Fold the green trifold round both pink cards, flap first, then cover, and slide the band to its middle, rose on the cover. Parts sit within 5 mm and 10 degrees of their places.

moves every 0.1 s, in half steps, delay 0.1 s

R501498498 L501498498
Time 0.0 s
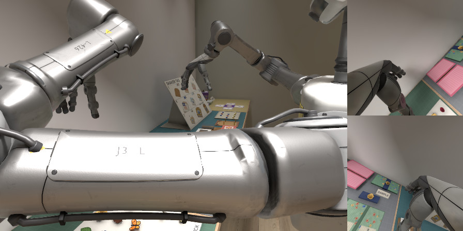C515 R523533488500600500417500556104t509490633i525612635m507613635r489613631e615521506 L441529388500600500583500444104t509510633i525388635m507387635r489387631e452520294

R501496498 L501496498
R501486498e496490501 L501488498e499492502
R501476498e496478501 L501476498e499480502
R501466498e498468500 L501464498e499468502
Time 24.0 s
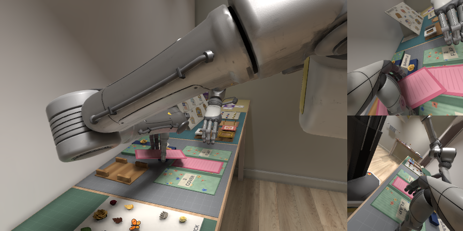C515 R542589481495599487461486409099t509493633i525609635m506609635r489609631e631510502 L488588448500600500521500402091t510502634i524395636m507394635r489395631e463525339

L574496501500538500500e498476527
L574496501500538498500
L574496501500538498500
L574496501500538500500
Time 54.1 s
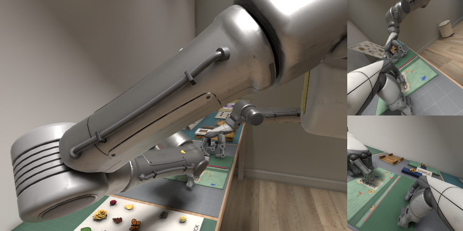C515 R536602460486594469406497534009t517532621i518569623m507547577r489543568e656555463 L515603419505599513461514409024t515478622i517422623m507453580r489457572e463533316

Rm500500501 Lt501493500i501506500
L502502501t502490500i501509500
L503502503501500498500t502489500i501510500
Lt500499500i500499500
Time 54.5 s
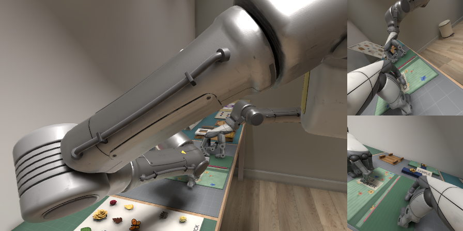C515 R536602460486594469406497534009t517533621i518569623m507547578r489544569e656555463 L515603420505599513462513409015t516472622i518429623m507453580r489457572e463534316

Rr500500501 Lt500497499i500500499m500500498r500500498
Lt500497499m500500496r500500497
Lr500500497
L502500501t500496500m500500497r500500497
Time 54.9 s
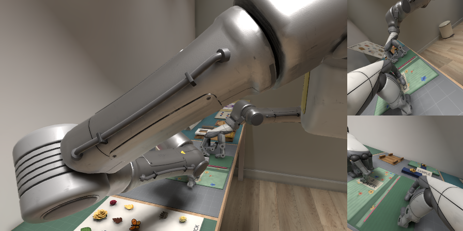C515 R536602460486594469406497534009t517533621i518569623m507547578r489544570e655555463 L516603420506599513462514409015t516473621i518430623m507453577r489457569e463534316

Lm500500497r500500497
Lm500500497r500500497
L502498501m500500497r500500497
Lm500500497r500499498
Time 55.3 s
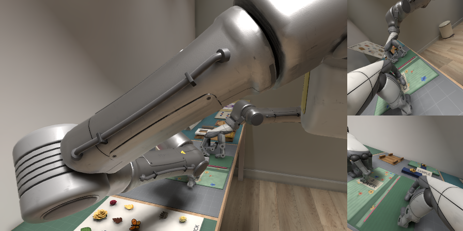C515 R536602460486594469406497534009t517533621i518569623m507547578r489544570e656555463 L516603420506599513462514409015t516473622i518431623m507453573r489456565e463534316

L502498501m500499498r500499498
L502496501r500499499
L502492501t500495499r500499499
R501506498 L502486501t500495499
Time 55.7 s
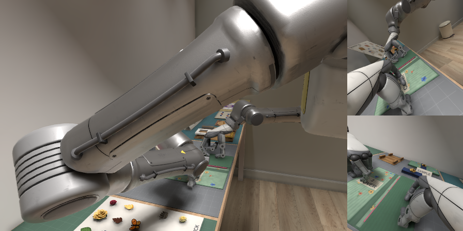C515 R536602460486594469406497534009t517532621i518569623m507547578r489544570e656555463 L516603420506599513462514409016t516473622i518431623m507452571r489455563e463534316

L502480501t500495499
L502478501t500495499
L503478503
L503482503t500496499
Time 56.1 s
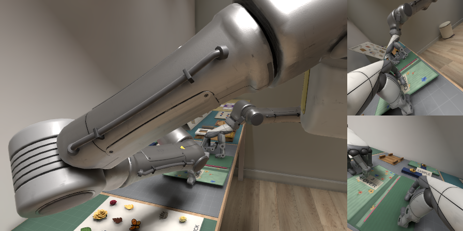C515 R536602460486594469406497534009t517533621i518569623m507547578r489544570e656555463 L516599420506599513462514409016t516473622i518431623m507452571r489455563e462532316

L502490501
hold
Lt500494499i500502500
hold
hold
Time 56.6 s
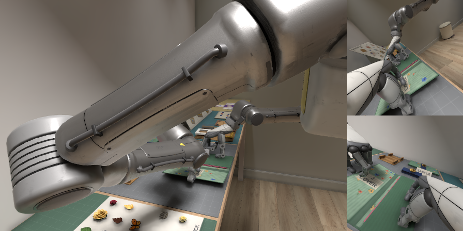C515 R536602460486594469406497534009t517533621i518569623m507547578r489544570e656555463 L516598420506599513462514409015t516473622i518431622m507452571r489455563e462531317

hold
hold
L503488503
L506478507
L507468513
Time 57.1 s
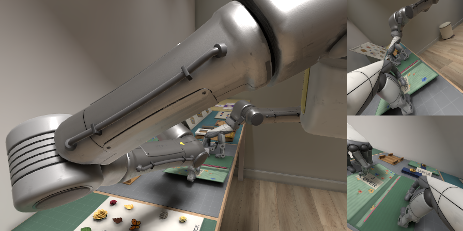C515 R536602460486594469406497534009t517533621i518569623m507547578r489544570e656555463 L516596421506599513462514409014t516472622i518433623m507452571r489455563e461530317

L508462517500500500500
L511458520i500499500
L512458524
L515462527
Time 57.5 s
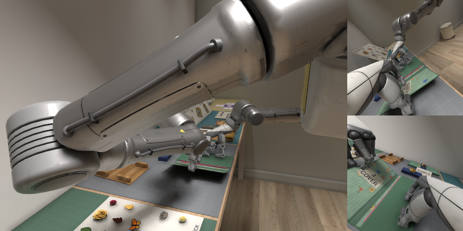C515 R536602461486594469406497534009t517533621i518569623m507547578r489544570e656555463 L517589424505599513462514409015t516473622i518432623m507452571r489455563e460526320

L515466529
L516470533r500500501
L518474535
L519478537
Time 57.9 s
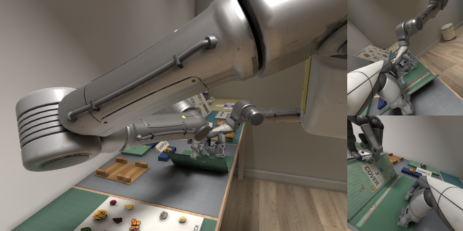C515 R536602461486594469406497534009t517533621i518569623m507547578r489544570e656555463 L520581430505599513462514409015t516472622i518432623m507452571r489455563e459523327

L518482535i500501500
L518486535t500496500
L518490535i500501500e510496541
L516494531t500497501i500501500e508496535
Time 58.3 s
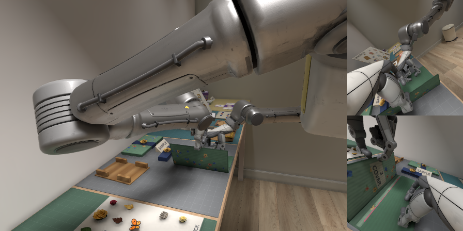C515 R536602461486594469406497534009t517533621i518569623m507547578r489544570e656555463 L523578438506599512462514409010t517468621i518432623m507452571r489455564e460521336

L512494524i500502500e506496527
Lt500501501i500499501m500501509r500502508
L502496501t500498501i500502501
Lt500500501i500499500
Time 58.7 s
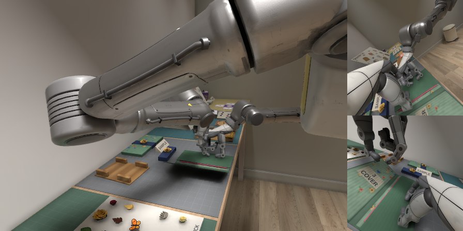C515 R536602461486594469406497534009t517533621i518569623m507547578r489544570e656555463 L525577442506599513462514409008t517467622i518433623m507453576r489456568e461520342

Lt500496499i500503499m500499500r500500499
L499500496t500501499i500498500m500500501r500499500
L493504487499500502500t499505500i499495501r500500501
L484508477495500503500t499509501i499491501r500500501
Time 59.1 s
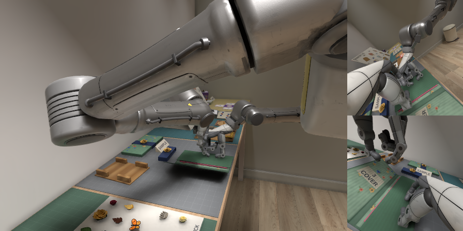C515 R536602461486594469406497534009t517533621i518569623m507547578r489544570e656555463 L525577442506599513462514409006t517465622i518433623m507453580r489456571e461520342

L473512463491500504500t498511500i498490500
L466518452487500505500i499493500
L469526456489500505500
L475534465491500504500
